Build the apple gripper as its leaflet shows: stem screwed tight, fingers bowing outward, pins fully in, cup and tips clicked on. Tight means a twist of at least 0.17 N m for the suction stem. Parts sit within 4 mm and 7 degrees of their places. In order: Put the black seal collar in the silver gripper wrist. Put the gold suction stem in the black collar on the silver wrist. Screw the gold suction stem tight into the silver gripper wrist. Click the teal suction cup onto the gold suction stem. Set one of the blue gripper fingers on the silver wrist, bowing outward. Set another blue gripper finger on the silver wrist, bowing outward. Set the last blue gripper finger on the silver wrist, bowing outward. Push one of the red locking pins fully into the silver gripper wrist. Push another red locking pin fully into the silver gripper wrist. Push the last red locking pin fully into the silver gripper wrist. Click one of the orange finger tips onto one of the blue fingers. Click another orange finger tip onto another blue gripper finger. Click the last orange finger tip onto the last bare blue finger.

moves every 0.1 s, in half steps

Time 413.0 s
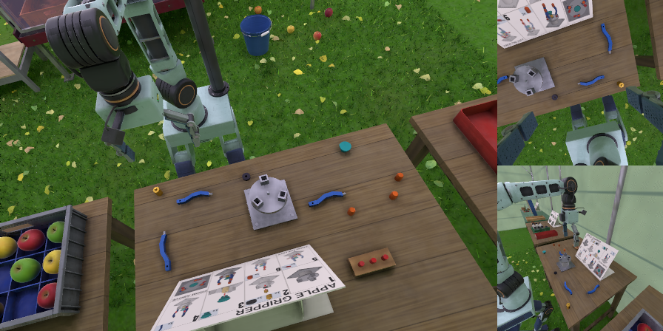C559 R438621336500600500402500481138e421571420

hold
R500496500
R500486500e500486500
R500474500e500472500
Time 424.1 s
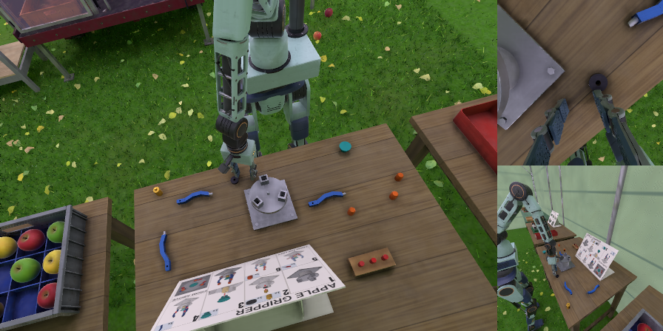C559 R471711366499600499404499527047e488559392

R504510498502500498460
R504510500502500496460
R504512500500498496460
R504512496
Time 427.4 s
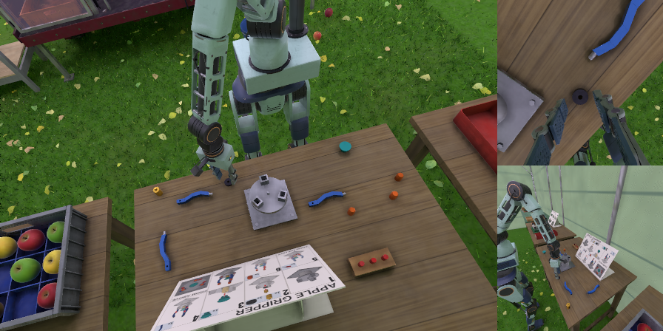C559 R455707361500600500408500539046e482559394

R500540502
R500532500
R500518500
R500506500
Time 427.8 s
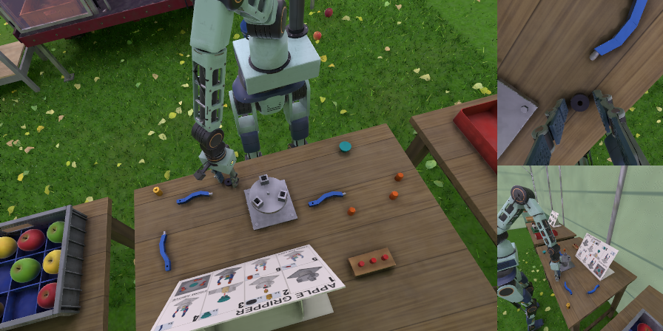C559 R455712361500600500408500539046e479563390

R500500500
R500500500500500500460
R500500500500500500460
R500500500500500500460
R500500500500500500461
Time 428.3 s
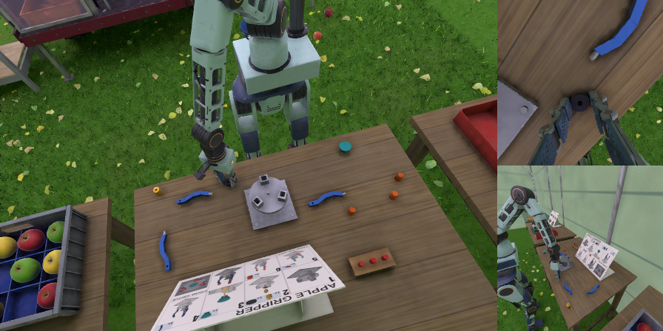C559 R455713361500600500408500539028e479563390

hold
hold
R500498500
R500486500
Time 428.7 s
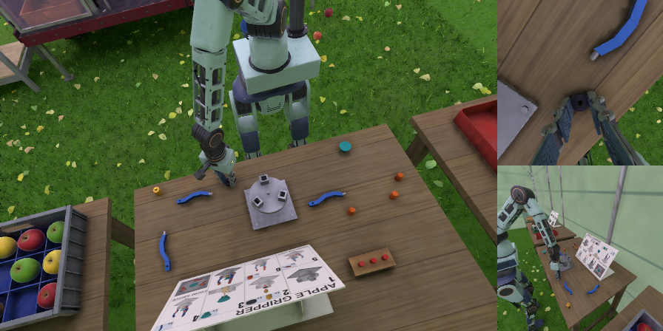C559 R455712361500600500408500539027e479563390

R500470500e521482512
R500458500e526474518
R502454500e522472522
R500460500
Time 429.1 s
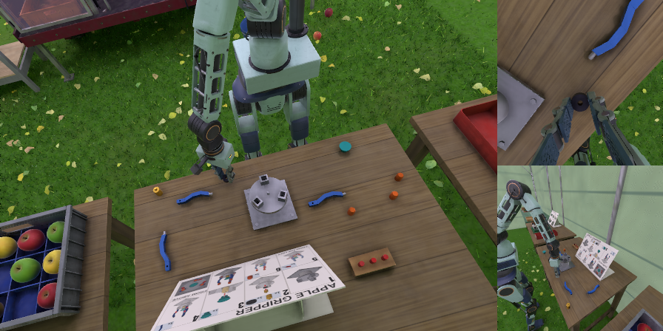C559 R455703361500600499408500539027e483558394

R500474500
R500486500
hold
R500500500
hold
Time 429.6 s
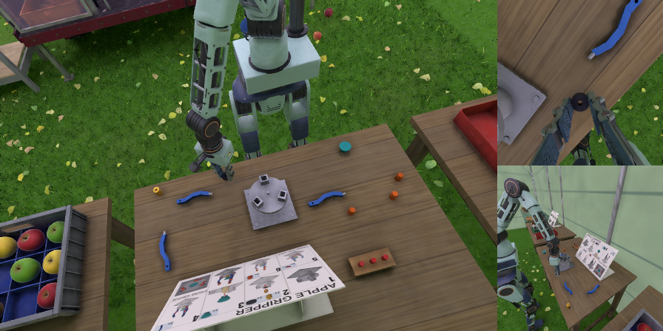C559 R455700361500600500408500539027e485556397

R500498500
R504480498
R509458493
R515434491500498500500
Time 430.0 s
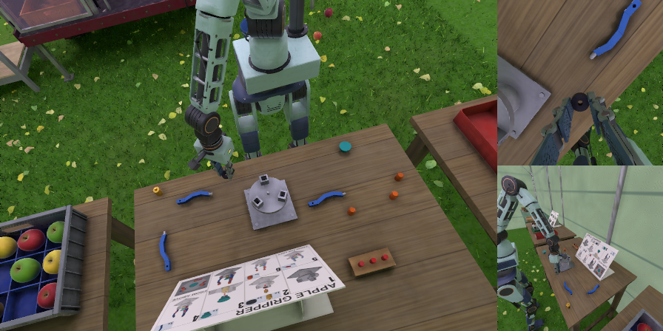C559 R457694360500600499408500539027e487553399

R519418488
R525410486502498500500
R530410479502498500500
R545426470502496500500
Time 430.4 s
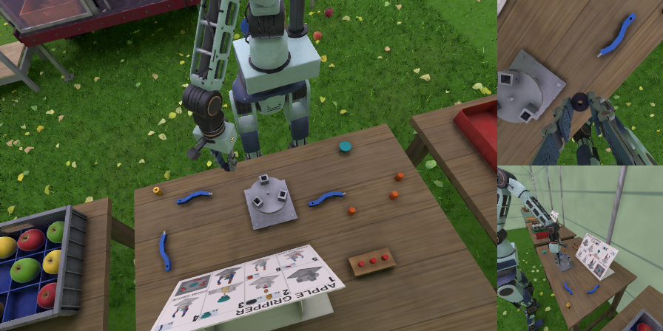C559 R463675356500600499407500538027e494545410

R562442458502496500500
R574468451502494500500
R581486446500494500500
R583498446500494500500
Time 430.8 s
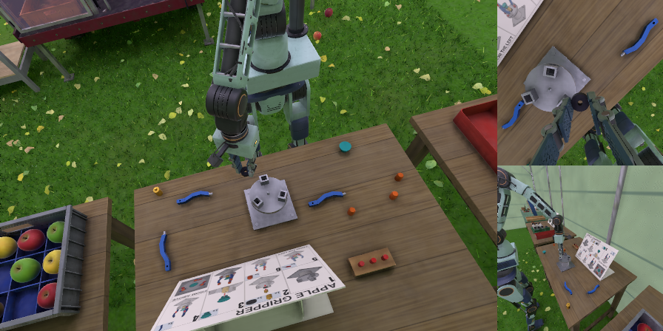C559 R479669346499600501406499534027e500544412

R582504450500494498500
R564524460
R540544474498496498500
R517546486
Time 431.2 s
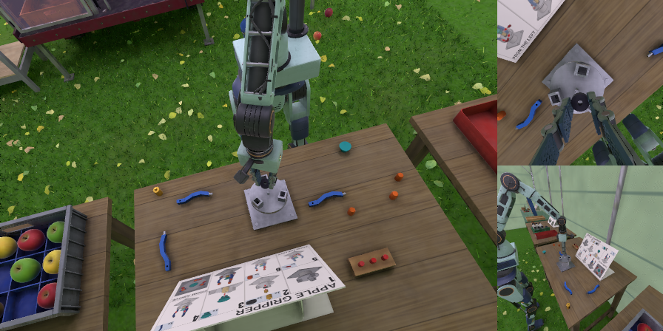C559 R492675338500600501405500530027e505548405

R506538497
R500522502
hold
R500500500
hold
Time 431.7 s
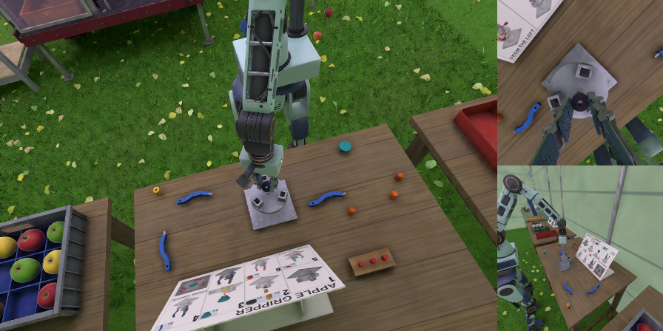C559 R492679338501600500405501530027e505550402

R500502500
R500510500
R502520500500500502500
R504526498
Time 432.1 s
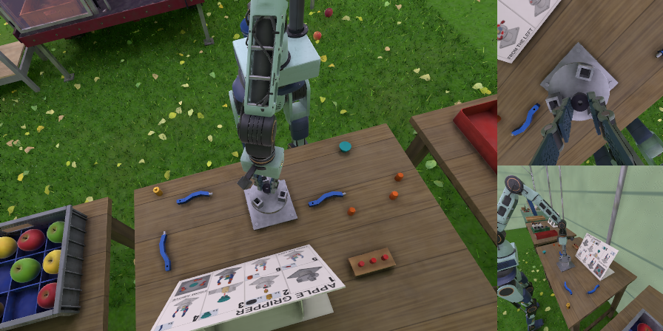C559 R492682338500600500405500530027e506551401

R504526498
R502522500498500500500
R500516500
R500514500
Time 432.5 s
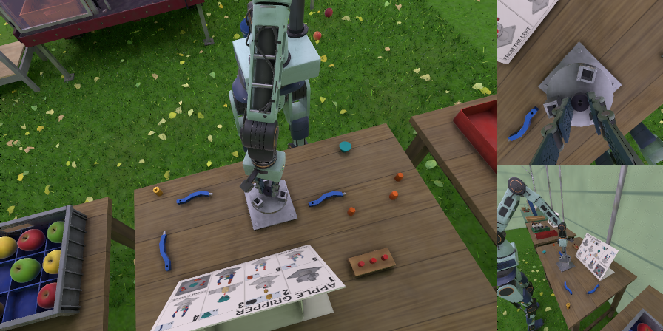C559 R492686338500600499405500531027e506553398

R500518500
R500518500
R500516500
R500510500
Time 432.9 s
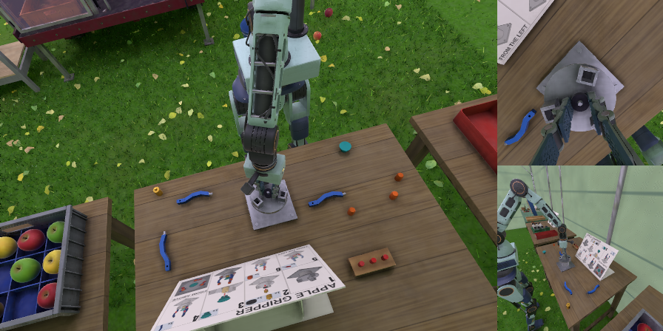C559 R492690338500600499405500530027e506555396

hold
hold
R500500500
R500498500500500500515
R500498500500500500510
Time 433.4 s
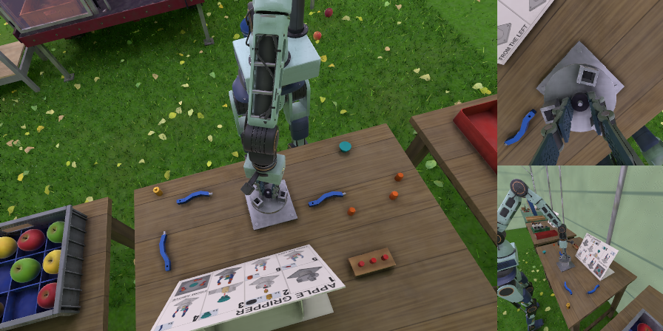C559 R492690338500600499405500530029e506555396

hold
hold
hold
hold
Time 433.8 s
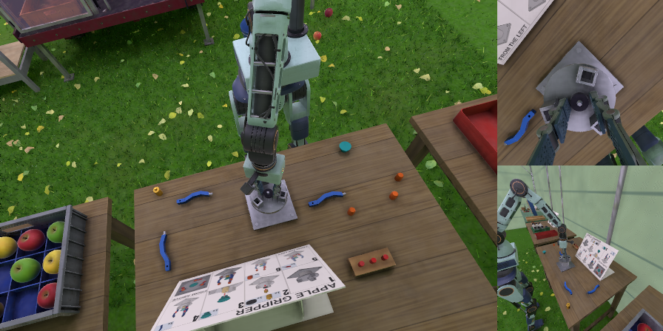C559 R492690338500600499405500530036e506555396

R500476498
R494452501
R461450508500504500500
R425464513500506500500
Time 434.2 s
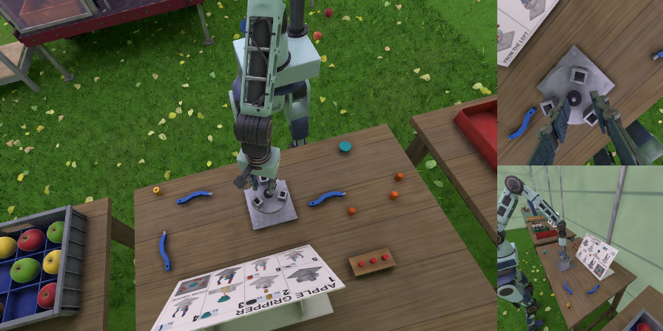C559 R489682339499600499405500531037e505551401

R401482517502506500500
R391494518502506500503
R389502519500506500500
R391502518500506500505
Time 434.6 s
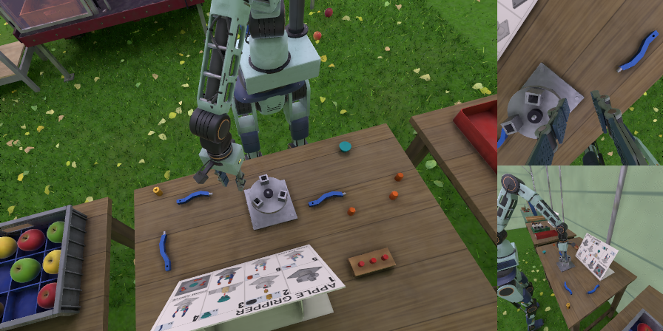C559 R464680342500600499407500536042e495551401

R391500518500508500500
R387500519500508500500
R389500519500506500500
R391500518500506502505
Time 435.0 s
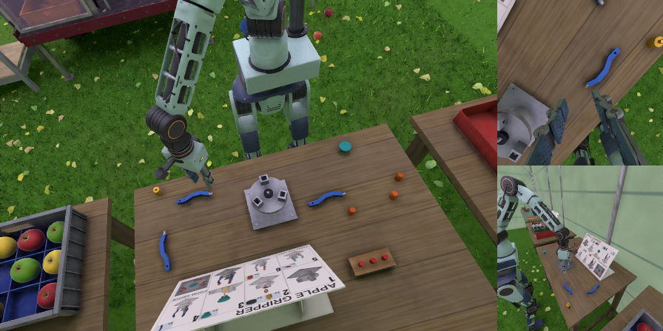C559 R439680346501600500409501541045e483554399

R393500520500506502500
R391500518500506502503
R391504518500508500500
R389506519500508500500
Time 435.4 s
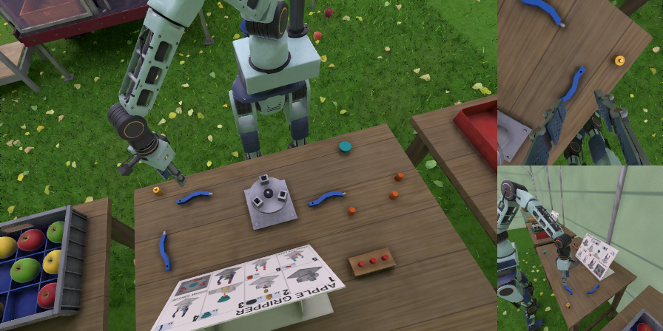C559 R415680350501600500411500546051e471559397

R389512519500506500500
R393518518500506502500
R409536515500506502500
R431552511498504502500
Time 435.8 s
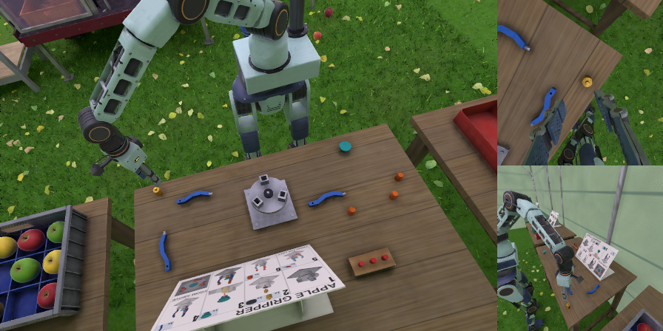C559 R396684353501600501413500549051e457570395

R460554506498502502500
R484546504
R498524500
R500508500
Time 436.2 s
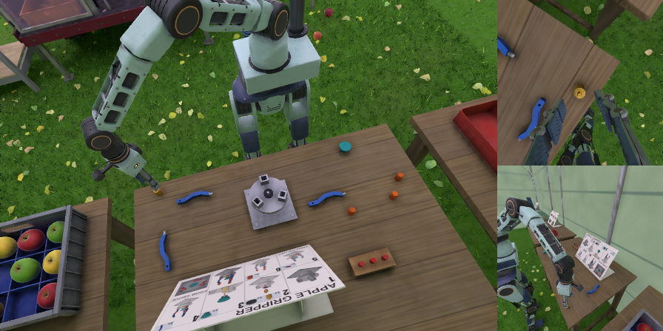C559 R390694354500600500413500550051e452576394

hold
hold
R502522500500500500493
R502544500500500500489
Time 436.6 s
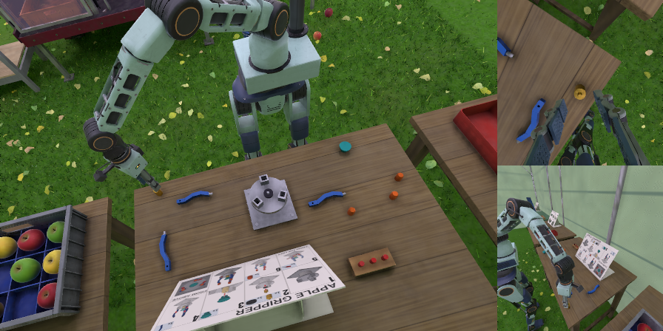C559 R391697354500600500413500550043e452577393

R500554498
R500548498
R502542500
R500532500e499520488
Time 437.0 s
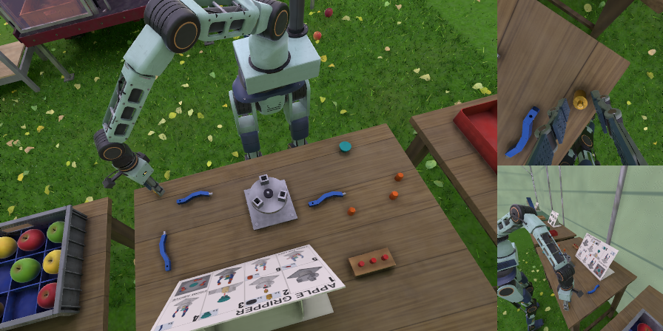C559 R391707354500600500413500550040e449583391

R500518500e501514490
Re500504498
R500500500
R500500500500500500460
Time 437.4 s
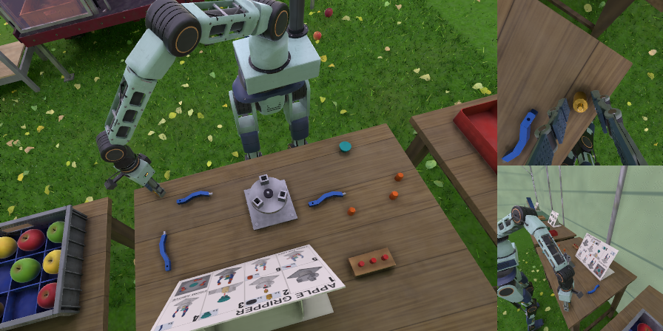C559 R390708354500600500413500550040e449584390

hold
hold
hold
hold
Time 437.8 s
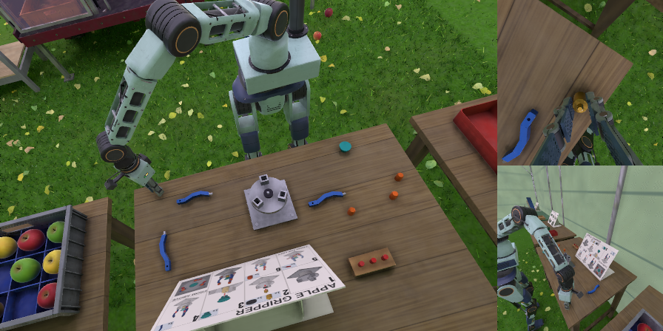C559 R391708353500600500413500550023e449584390

hold
R500498500
R500486500
R498470500
R498458500
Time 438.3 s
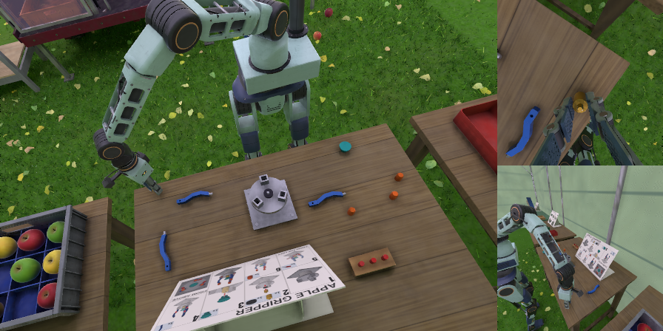C559 R390704353500600500413500550023e450583391

R500454500
R500460502
R500470500
R500484500
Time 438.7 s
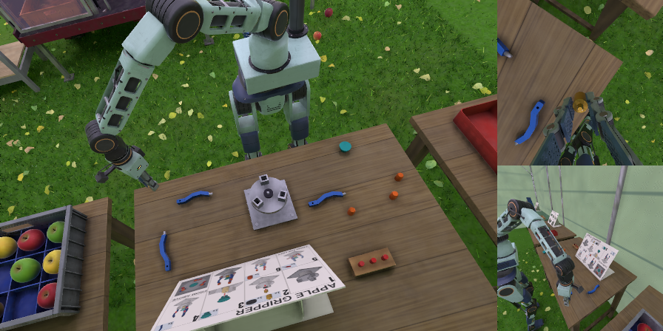C559 R391697354500600500413500550023e452578393

hold
hold
hold
R522494496500492500500
R547488491500482500500
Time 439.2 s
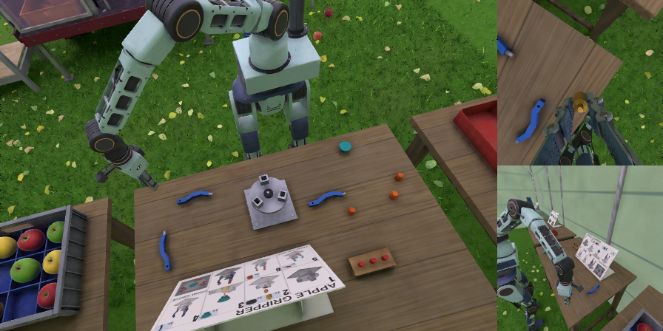C559 R391696354500600500413500549023e453576393

R573480487500474500500
R589474485500466500500
R599472483502464500500
R601470482502462500500
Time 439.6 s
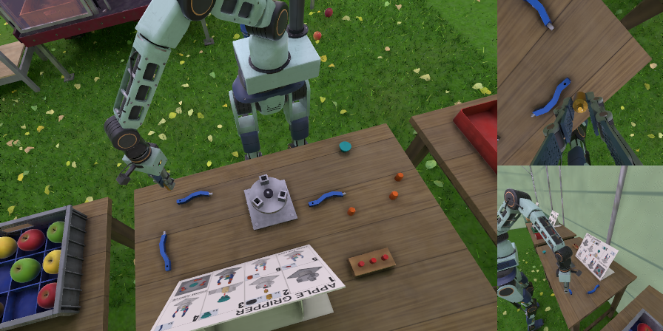C559 R410691351499600500404500526023e463566395

R601472482502462498500
R601472484500462498500
R599472485500462498500
R599472483502462498500
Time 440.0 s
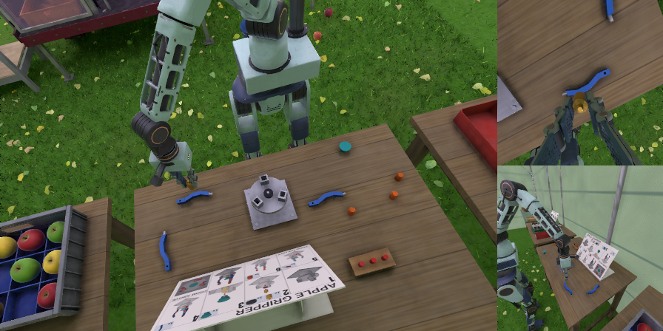C559 R432685347499600499400499498023e474557399

R601472482502462498500
R599472483500462500500
R599472483500462500500
R601472482502462498500
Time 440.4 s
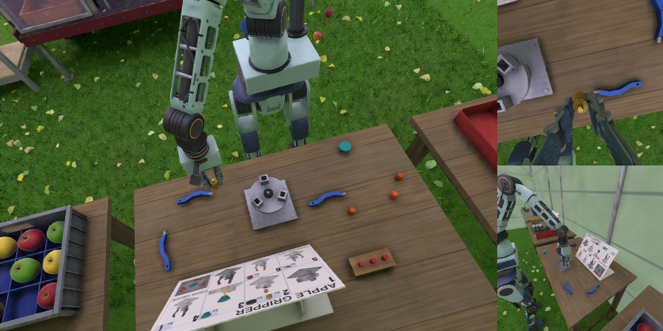C559 R451680344499600500404499472023e484551403

R597474483502462498500
R597474483500462498500
R599472483500462498500
R599476485500464500500
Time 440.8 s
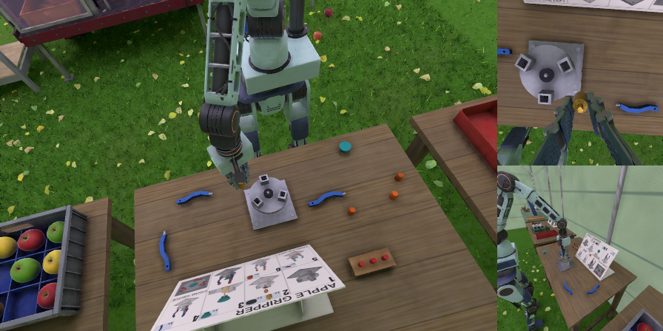C559 R476673340500600500418500443023e491548406

R589494483500466500500
R579516486500470498500
R547534491500482498500
R518538496
